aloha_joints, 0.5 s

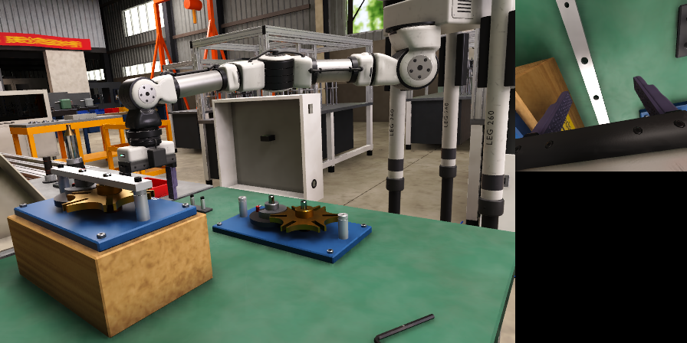R joints 30 93 -103 45 101 -83 -97, 928 -95 876, 1 0 -100, -93 -37 0, 92. Torso joints 637. Base. Camera 1079 691 1091, -45 -87 -22, -88 47 -7
[0.516, 1.631, -1.789, 0.779, 1.765, -1.457, -1.701, 0.84, 0.637, 0.000, 0.000, 0.000]

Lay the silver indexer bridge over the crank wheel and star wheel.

[0.524, 1.581, -1.791, 0.800, 1.728, -1.409, -1.690, 0.80, 0.637, 0.000, 0.000, 0.000]
